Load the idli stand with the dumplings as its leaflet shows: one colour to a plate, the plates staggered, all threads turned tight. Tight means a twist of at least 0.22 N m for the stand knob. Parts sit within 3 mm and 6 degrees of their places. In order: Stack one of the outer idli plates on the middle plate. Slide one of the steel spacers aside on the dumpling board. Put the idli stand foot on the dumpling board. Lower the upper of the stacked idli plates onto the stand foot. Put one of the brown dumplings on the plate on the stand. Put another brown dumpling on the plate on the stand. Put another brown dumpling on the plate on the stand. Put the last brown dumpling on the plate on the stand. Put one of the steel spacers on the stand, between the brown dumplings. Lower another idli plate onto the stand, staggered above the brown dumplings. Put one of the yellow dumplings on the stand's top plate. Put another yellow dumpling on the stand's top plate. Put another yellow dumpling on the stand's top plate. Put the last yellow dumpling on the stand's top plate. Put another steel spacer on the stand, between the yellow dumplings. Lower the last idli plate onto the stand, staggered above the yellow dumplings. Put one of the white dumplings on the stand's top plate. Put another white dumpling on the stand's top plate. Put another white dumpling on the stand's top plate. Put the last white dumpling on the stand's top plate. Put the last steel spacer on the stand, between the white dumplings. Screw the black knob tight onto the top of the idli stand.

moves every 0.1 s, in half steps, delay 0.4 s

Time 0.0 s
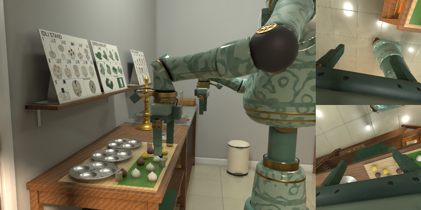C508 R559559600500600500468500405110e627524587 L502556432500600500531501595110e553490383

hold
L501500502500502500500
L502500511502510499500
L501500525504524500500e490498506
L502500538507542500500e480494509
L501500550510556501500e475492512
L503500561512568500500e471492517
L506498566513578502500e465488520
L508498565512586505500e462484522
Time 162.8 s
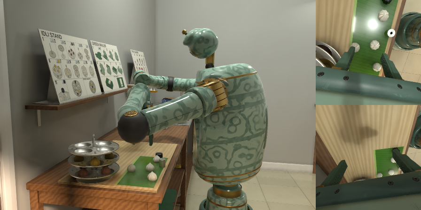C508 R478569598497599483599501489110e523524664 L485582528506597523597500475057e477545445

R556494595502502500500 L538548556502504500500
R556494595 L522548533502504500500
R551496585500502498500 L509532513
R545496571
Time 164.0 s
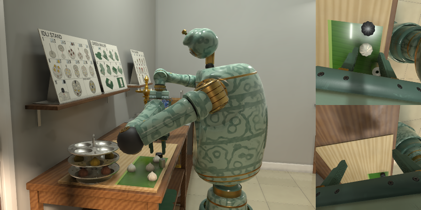C508 R501567637497599483599500486110e567523679 L498598549508597524595500469047e475560468

L498536502500500500487
L500522500
L500508500
hold
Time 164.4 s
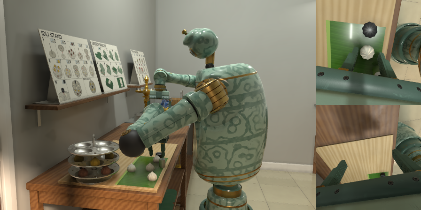C508 R501567638498599483599500486110e567523679 L497604551508597524595500469047e478565469

hold
hold
hold
hold
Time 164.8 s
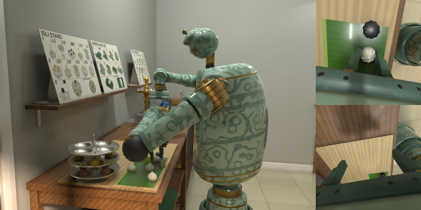C508 R502567638497599483599500486110e567523679 L497606551508597524595500469035e479567468

hold
L500500500
L500496500
L500488498
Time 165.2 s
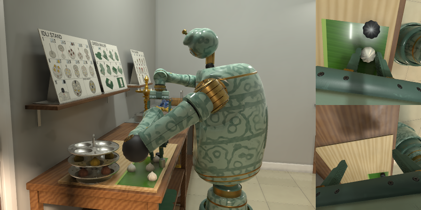C508 R502567637498599483599500486110e567523679 L497606551508597524595500469034e479567468

L502478498
L500460498
L496442496
L479430479
L461430458
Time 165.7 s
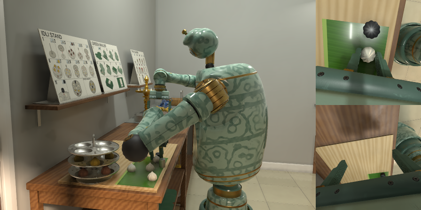C508 R501567638498599483599500486110e567523679 L497605551508597524595500469034e478566468

L446438441e496452434
L440446434
L436450432
L434452432
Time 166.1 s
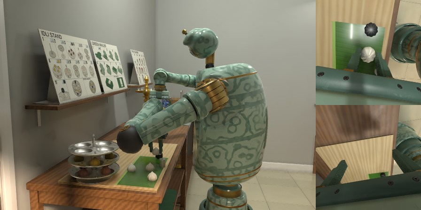C508 R502567638497599483599500486110e567523679 L494593548508597524595500469034e473555465

L433456430
L433458428
L431460428
L431462428
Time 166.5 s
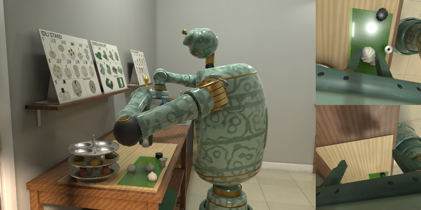C508 R501567638497599483599500486110e567523679 L482581534508597525595500469034e476546449

L431462430e522480463
L433466428
L431474428
L436486432
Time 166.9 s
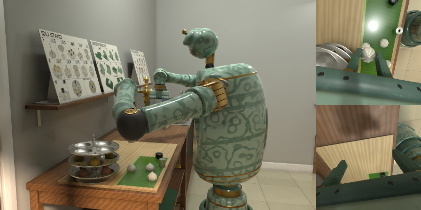C508 R502567637497599483599500486110e567523679 L467572519508597525595500469034e481539438

L455514453
L476538475
L491534491
hold
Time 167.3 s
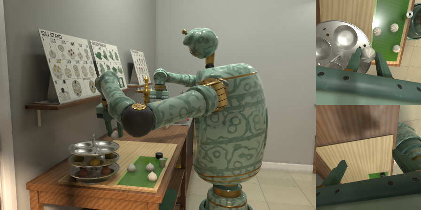C508 R502567637497599483599500486110e567523679 L453566504508597525595500469034e485535432

hold
hold
hold
L502512502
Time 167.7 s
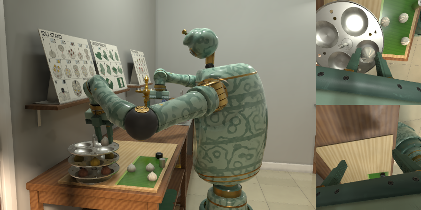C508 R501567637498599483599500486110e567523679 L448571499508597525595500469034e486538431

L502524502
L502528502
L500524500500500500507
L500514500
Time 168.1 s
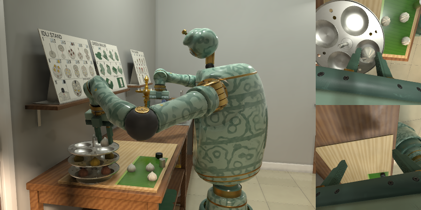C508 R501567637498599483599500486110e567523679 L448572499508597524595500469034e486539431

hold
hold
L502494500
L502470500
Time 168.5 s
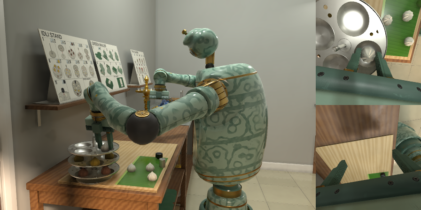C508 R501567637498599483599500486110e567523679 L448577500508597524595500469041e487541431

L506448502500502500500
L533450518500510500500
L562468536500518500503
L581496547500520500500
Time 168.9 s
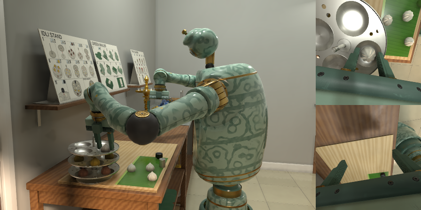C508 R501567637498599483599500486110e567523679 L448575500508597524595500469041e486540431

L587520549500518500500
L587540547500516498500
L585550547502516498500e495542520
L581558545502516498500
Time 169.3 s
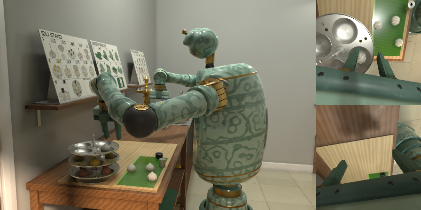C508 R502567638498599483599500486110e567523679 L459568506510597523591501459044e485536432

L575564543502516500500
L571568540500516500503
L566570536500514500500
L550566527500512500500
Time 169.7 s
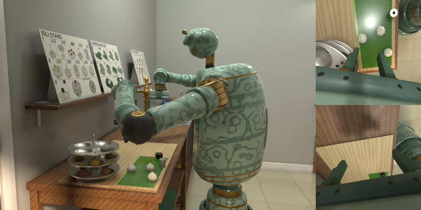C508 R501567637498599483599500486110e567523679 L476578516513597522586500449044e484544436

L529558516502510500500
L512534507502506500500
L504512500
hold
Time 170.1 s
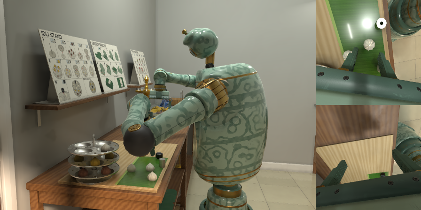C508 R502567638498599483599500486110e567523679 L489593523515597520580500440047e484555442

hold
L498516502
L496534506
L496540504e516532507
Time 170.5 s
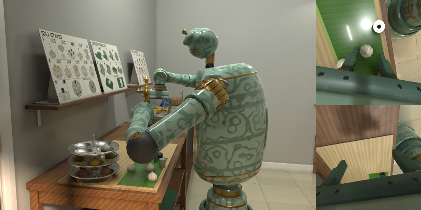C508 R501567637498599483599500486110e567523679 L491598524516597521579501438047e486559442

L500534502500500500486
L500522500
L500508500
hold
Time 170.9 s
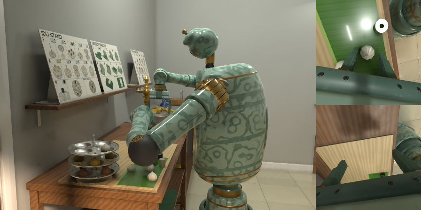C508 R501567638498599483599500486110e567523679 L490603525516597520579500438047e488563443

L500504500
hold
hold
hold
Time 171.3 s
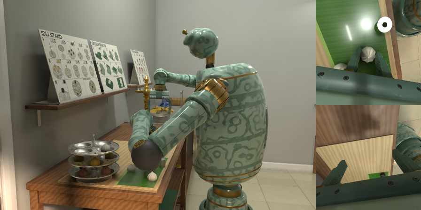C508 R502567638497599483599500486110e567523679 L490606525516597521578500438034e489564443

hold
L500500500
L500496500
L500488500
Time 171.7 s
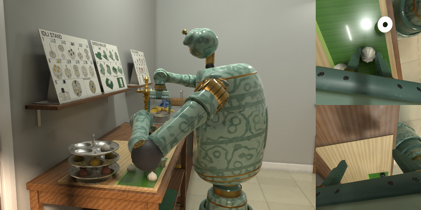C508 R502567638498599483599500486110e567523679 L490606525516597520578500438034e489565443

L502478500
L500460500500496500500
L494442500500488500500
L478428503500470500500
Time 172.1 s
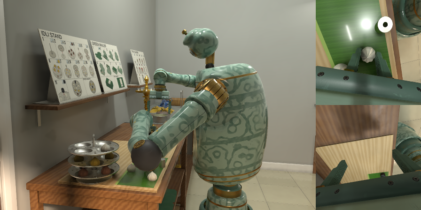C508 R501567637498599483599500486110e567523679 L490605525516597520579500438034e489564443

L456422507500450500500
L437420510500444498500
L423422511500444498500
L416426509500442500500
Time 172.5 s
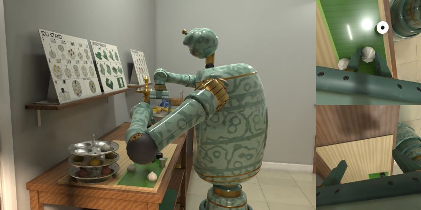C508 R502567637498599483599500486110e567523679 L488594525513597522585501447034e484557443

L412430506500438500500e479452513
L408438500500436500500
L403448492500436500500
L401460480500438502500
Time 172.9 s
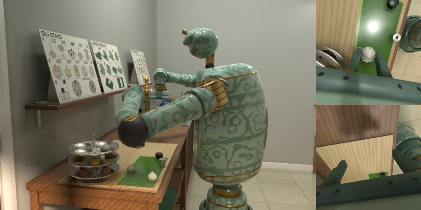C508 R501567638498599483599500486110e567523679 L473578527504597526599500486034e478543444

L400470470500438502500
L395480463500436500500
L395488459498436500500
L401500458498438502500
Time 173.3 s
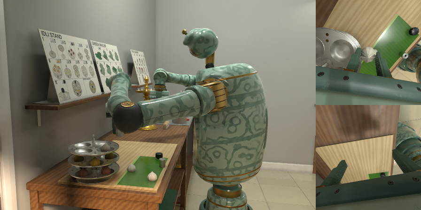C508 R501567638498599483599500486110e567523679 L453567526492597525595499532034e475535446

L413514461500442502500
L442534472500450502500
L471546484498464502500
L492534495498480502500
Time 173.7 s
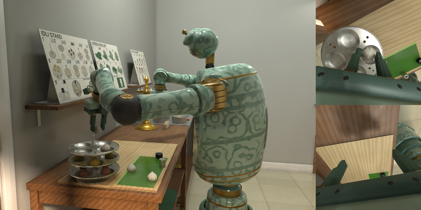C508 R501567638498599483599500486110e567523679 L431564517483597518570499571034e474530447

hold
L502502500
hold
hold
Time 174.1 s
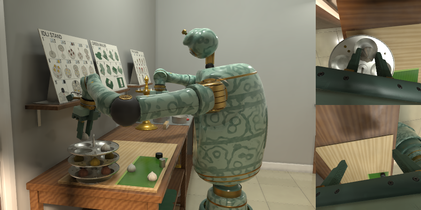C508 R501567637498599483599500486110e567523679 L422571513478597512548500588034e474532448

hold
L498512498
L494524496
L496528496
L498524498502500500508
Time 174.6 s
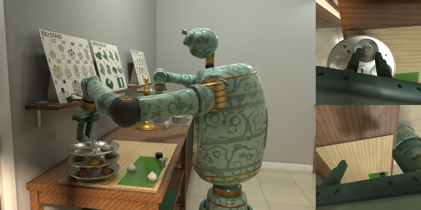C508 R501567637498599483599500486110e567523679 L422571513477597512547500588034e474533448

L502514498
L502500500
L500472500
L502446504500498500500
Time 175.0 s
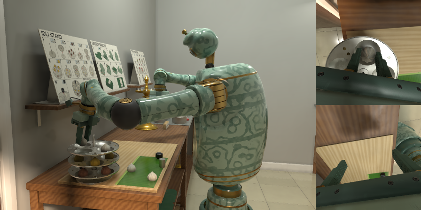C508 R501567637498599483599500486110e567523679 L421576513478597512548500588036e474536448

L520440529498494500500
L540452560498488500500
L553476581500488500500e479480547
L558494587500490500503e479490553
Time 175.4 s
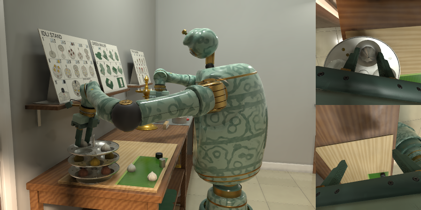C508 R501567637498599483599500486110e567523679 L421574513478597513547499588042e474533448

L561506584500490500500
L565510580500488500500
L576522561500486500500
L584538537502486500500
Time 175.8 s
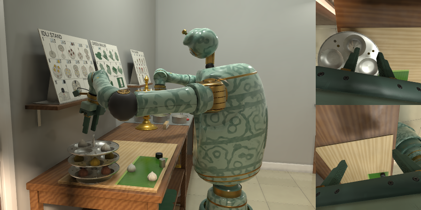C508 R502567638498599483599500486110e567523679 L430566526477597511541500591043e470528457

L584550501502486500500
L576556469500486498500
L569560448500488498500e513532453
L564562438500488498503
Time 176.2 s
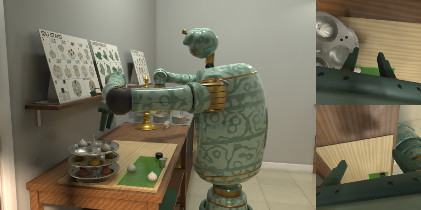C508 R501567638498599483599500486110e567523679 L444570541475597508532501595045e467526466

L560562432500488498500
L556560436500490500500
L541560453500492500500
L524556472500494498500
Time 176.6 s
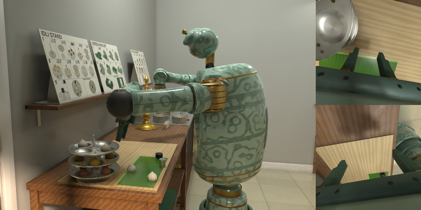C508 R502567638498599483599500486110e567523679 L460582534475597506523500597045e469532458

L511536489
hold
hold
hold
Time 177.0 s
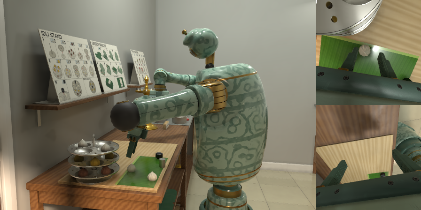C508 R502567637497599483599500486110e567523679 L470595523474597504516500599048e474539449

L494516500
L490534501
L494540500
L498534500500498502486
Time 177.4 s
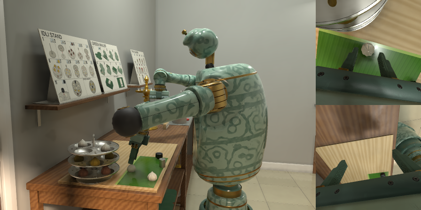C508 R502567638498599483599500486110e567523679 L471598522475597504515500599048e474540449

L500522500
hold
hold
hold
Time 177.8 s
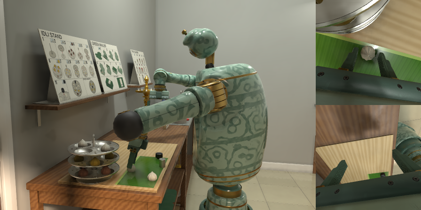C508 R501567637498599483599500486110e567523679 L469604522475597504515500599047e476545449

hold
hold
hold
hold
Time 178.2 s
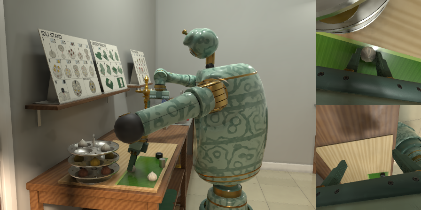C508 R502567638498599483599500486110e567523679 L469606522474596504514500599034e476546449

hold
L502500498
L502492498
L500480498
L500460500
L500440500
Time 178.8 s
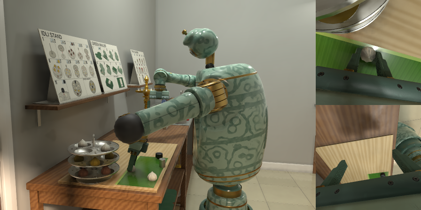C508 R502567638498599483599500486110e567523679 L469606522474596504514500599034e476546449

L500418500
L500402500500502500500
L502394500500508500500
L500394500498516498500e498434496
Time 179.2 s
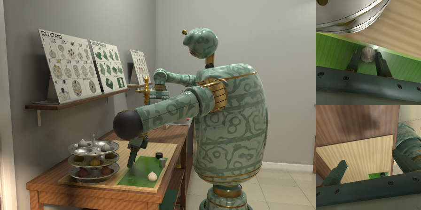C508 R501567637498599483599500486110e567523679 L469598522474597504514500599034e474540449

L496394498498530498500
L494412496500534500500
L496452496500522500500
hold
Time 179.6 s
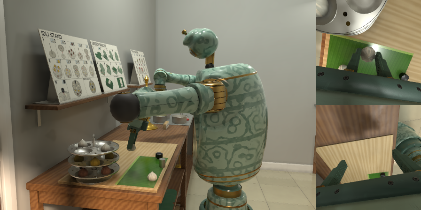C508 R502567638498599483599500486110e567523679 L469577522475597505520500598034e473526448

hold
L500500500500500500503
L502502500500494500500
L504514500500488500507
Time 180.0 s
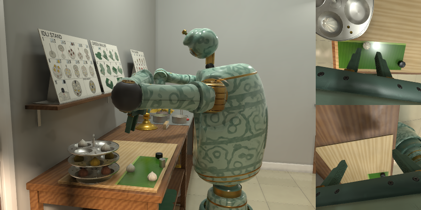C508 R502567637498599483599500486110e567523679 L469565522476597509536500593034e474520446

L504552500500484500500
L506590502500484500504
L506608502500484500500
L506608500500484500500
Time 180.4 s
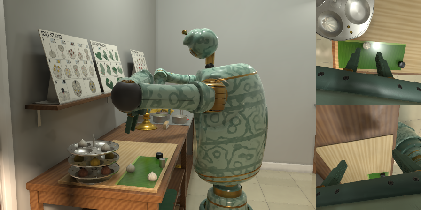C508 R502567637498599483599500486110e567523679 L469567522476597508532500595041e474520446

L506594500500484502500e504568506
L504574500502488502500e508558503
L502542500e508534499
L502514498500498500503
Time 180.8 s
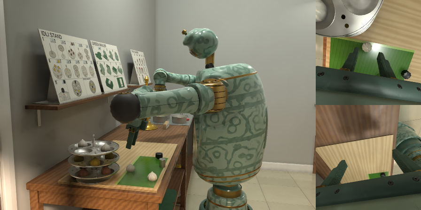C508 R501567638498599483599500486110e567523679 L469587522475597505520500598045e473533448

hold
hold
L500500500
hold
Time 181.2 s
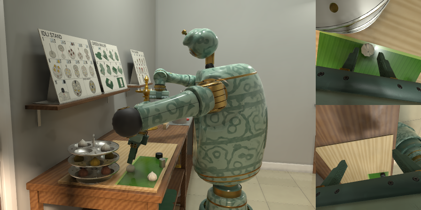C508 R501567637497599483599500486110e567523679 L470598522475597504514500599048e475541449

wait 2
L496518502
L492534503
L494540500
L498534500502500500485
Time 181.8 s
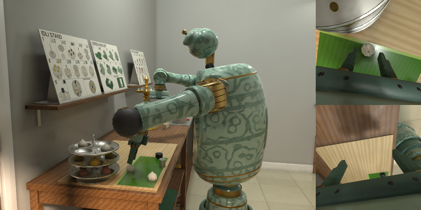C508 R502567638498599483599500486110e567523679 L470598522475597503514500599048e475541449

L500522500
L502510500
hold
hold
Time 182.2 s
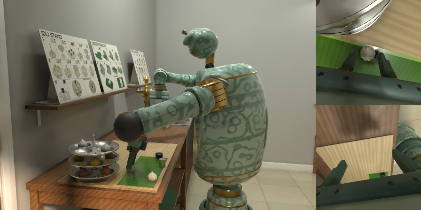C508 R501567637498599483599500486110e567523679 L469605522475597504514500599034e476546449

hold
hold
hold
hold
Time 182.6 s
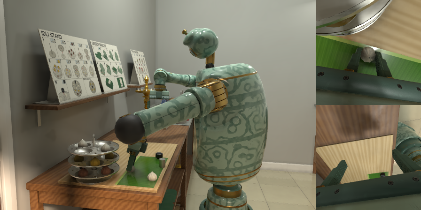C508 R502567638498599483599500486110e567523679 L469606522474597504514500599034e476546449

L502502498
L502498498
L502490498
L502480500
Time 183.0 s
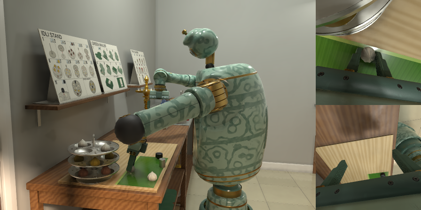C508 R502567638498599483599500486110e567523679 L469606522474597504514500599033e476546449

L500460500
L500440500
L500418500
L502404500498502500500
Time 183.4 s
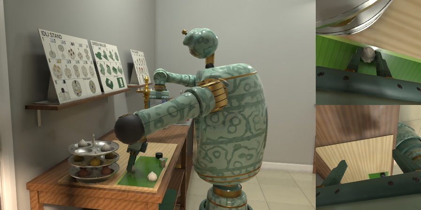C508 R501567637498599483599500486110e567523679 L469604522475597504514500599033e476545449

L500396500498506500500
L500394500498514500500
L496394498500530500500e507444484
L490400493500544500500e514460475
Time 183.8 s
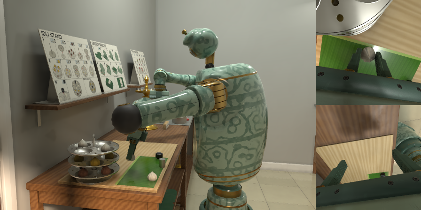C508 R501567637498599483599500486110e567523679 L469588522474597504515500599033e473534449

L469418478500552498500e522486463
L446438463498556498500e527506452
L429466450500554500500e533524448
L420486443500550500500
